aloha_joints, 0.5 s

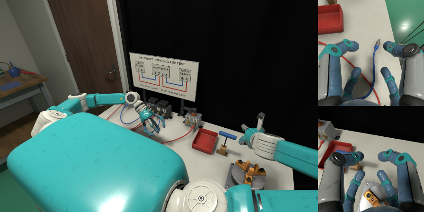R joints 99 94 -113 130 -154 31 41, 502 -328 216, 80 22 -55, -20 -77 -60, 37, tips 0 -25 123, 25 0 123, 0 25 123, -25 0 124. L joints 55 54 -55 110 -74 54 -86, 405 74 143, -8 -76 -65, -74 -39 55, 58, tips 0 36 123, 35 0 123, 0 -35 123, -35 0 124. Torso joints 486. Base. Camera -127 -284 719, 70 45 -55, 52 -85 -4
[0.969, 0.935, -0.963, 1.924, -1.294, 0.946, -1.508, 0.46, 0.000, 0.036, 0.123, 0.035, 0.000, 0.123, 0.000, -0.035, 0.123, -0.035, 0.000, 0.124, 1.735, 1.642, -1.964, 2.277, -2.682, 0.547, 0.721, 0.29, 0.000, -0.025, 0.123, 0.025, 0.000, 0.123, 0.000, 0.025, 0.123, -0.025, 0.000, 0.124, 0.486, 0.000, 0.000, 0.000]

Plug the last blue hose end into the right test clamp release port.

[1.048, 0.649, -1.085, 1.706, -1.271, 1.078, -1.765, 0.46, 0.000, 0.036, 0.123, 0.035, 0.000, 0.123, 0.000, -0.035, 0.123, -0.035, 0.000, 0.123, 1.736, 1.642, -1.964, 2.277, -2.681, 0.547, 0.720, 0.29, 0.000, -0.025, 0.123, 0.025, 0.000, 0.123, 0.000, 0.026, 0.123, -0.025, 0.000, 0.124, 0.486, 0.000, 0.000, 0.000]
